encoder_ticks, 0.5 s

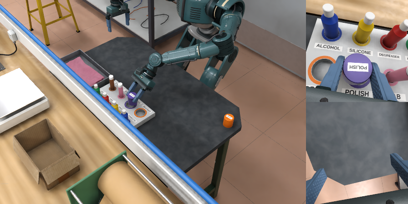R joints 115 60 -105 117 -77 84 -35, 411 -235 165, 8 9 -99, 100 0 8, 110. L joints 100 36 -116 89 -125 45 70, 652 183 84, 69 -6 -72, -8 -100 1, 43. Torso joints 322. Base. Camera 1327 1142 1212, -45 -54 -71, -76 65 -1
3352,2734,857,3379,1170,3003,1649,110,3182,2461,730,3061,624,2556,2844,43,322,0,0,2048

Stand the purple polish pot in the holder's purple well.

3352,2734,857,3379,1170,3002,1649,110,3160,2436,736,3040,609,2549,2851,40,322,0,0,2048
